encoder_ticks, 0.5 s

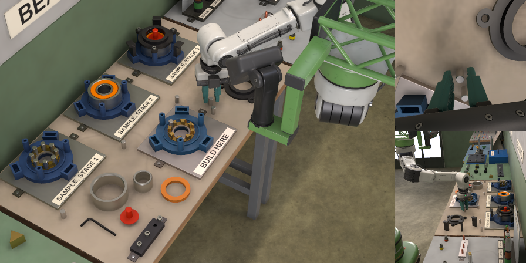R joints 70 91 -109 121 80 -73 -78, 761 -153 23, 0 0 -100, -77 -64 0, 25. Torso joints 405. Base. Camera 91 1066 1364, 35 -59 -73, -86 -51 0
2848,3084,803,3427,2964,1217,1162,25,405,0,0,2048

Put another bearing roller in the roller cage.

2847,3082,802,3426,2962,1218,1162,9,405,0,0,2048
